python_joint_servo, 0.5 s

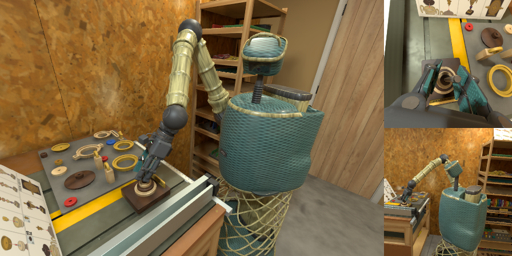R joints 152 2 50 117 -75 -43 95, 630 142 992, 54 4 -84, 6 -100 -1, 37. Torso joints 474. Base. Camera 658 668 1401, -34 -84 -41, -93 36 4
arm.servo_j([2.661, 0.038, 0.872, 2.045, -1.304, -0.743, 1.662])
arm.gripper.move(0.037)
torso.move(0.474)
base.move(0.000, 0.000, 0.000)

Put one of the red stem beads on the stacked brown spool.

arm.servo_j([2.612, 0.116, 0.897, 1.892, -1.219, -0.840, 1.419])
arm.gripper.move(0.052)
